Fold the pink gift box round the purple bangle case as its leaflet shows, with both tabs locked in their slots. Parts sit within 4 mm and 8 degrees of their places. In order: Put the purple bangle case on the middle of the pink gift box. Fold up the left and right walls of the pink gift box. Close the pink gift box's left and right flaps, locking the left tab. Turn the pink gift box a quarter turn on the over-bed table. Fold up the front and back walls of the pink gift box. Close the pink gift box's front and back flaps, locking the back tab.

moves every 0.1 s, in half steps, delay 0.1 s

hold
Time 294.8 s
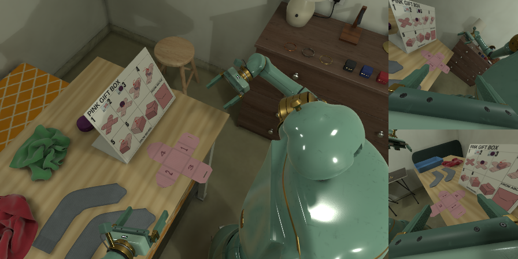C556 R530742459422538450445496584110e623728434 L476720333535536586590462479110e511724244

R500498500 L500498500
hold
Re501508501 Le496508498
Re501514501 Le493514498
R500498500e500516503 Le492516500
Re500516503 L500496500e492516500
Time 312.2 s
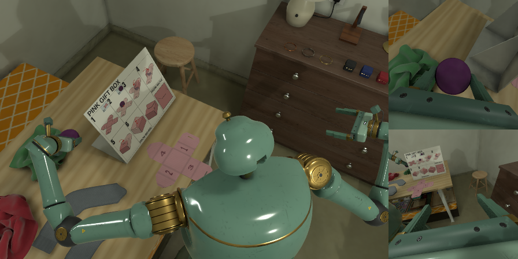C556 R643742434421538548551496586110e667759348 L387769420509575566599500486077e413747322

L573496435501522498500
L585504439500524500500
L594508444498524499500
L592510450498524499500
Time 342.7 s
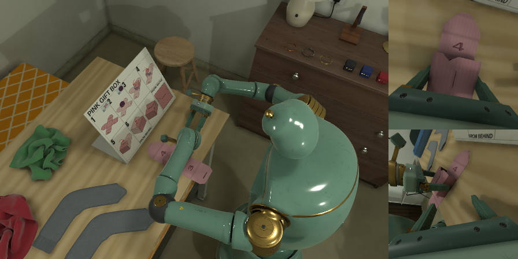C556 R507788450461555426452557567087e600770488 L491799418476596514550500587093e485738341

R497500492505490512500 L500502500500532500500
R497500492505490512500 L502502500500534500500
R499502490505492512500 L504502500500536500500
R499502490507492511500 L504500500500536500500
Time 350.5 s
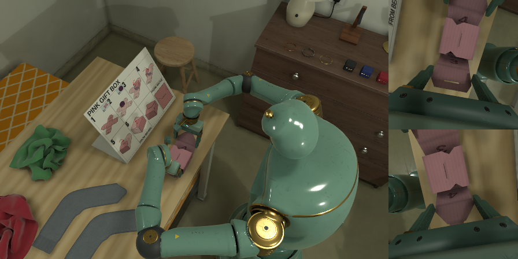C556 R501789434489596476410500544091e566750486 L485786397512596524591499458091e480725312

R507514511469500515500 L494522481533502484500
R510522515460500518500e579562508 L492532477540502480500
R510524515456500519500 L492536477542502477500
R507518509471500513500 L494524485527500487500
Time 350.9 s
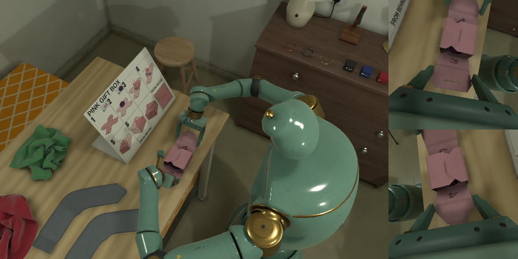C556 R503793438478586453410500543091e579759489 L483791392524585547590499457091e483735298

R502506502488502505500 L497508494510498497500
L500500500
hold
R500500500500502500519 L500500500500498500519
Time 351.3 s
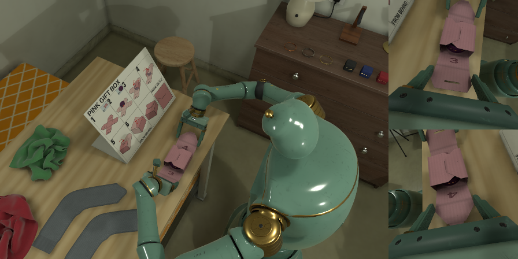C556 R503794438474580446410500543091e585764489 L483793391527580554590499456091e486740292

hold
hold
hold
R502496502 L500498498500498498500
R507482511498504496500 L497488490500494496500
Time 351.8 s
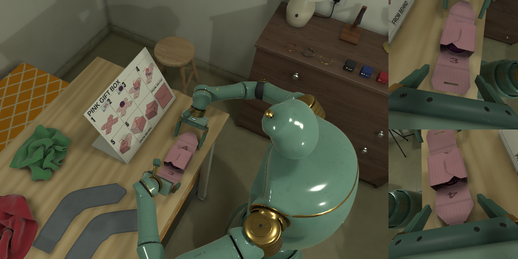C556 R503794438474580446410500544110e586764488 L483793391527580554590499457110e486740292

R515468525493512493500 L492476483499488490500
R520466538484528484500 L487470473498474478500
R523472546477544472500 L482472466492458467500
R521480544472554463500 L482480462487446455500e512488465
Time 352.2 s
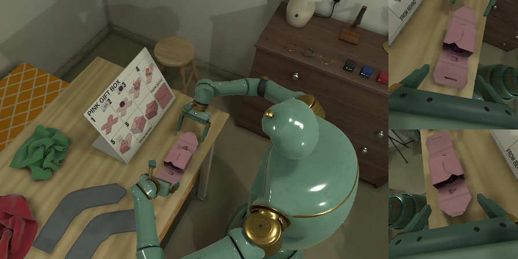C556 R506789444473578444416509553110e589762491 L481789388528578556594490467110e488738288

R518486534472554461500 L484486465487444453500
R510494519483534476500 L492494481493466471500
R505498506495512492500 L497498494497488490500
hold
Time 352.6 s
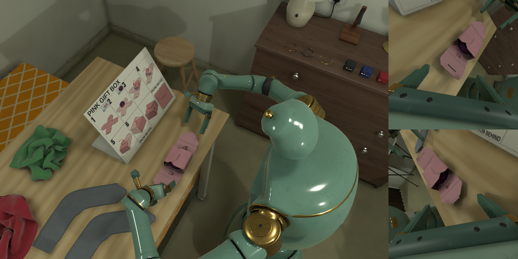C556 R509786451471575440444538574110e595762493 L478786381529574560592461502110e490737281

R500500500500500500500
hold
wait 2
L500498498
hold
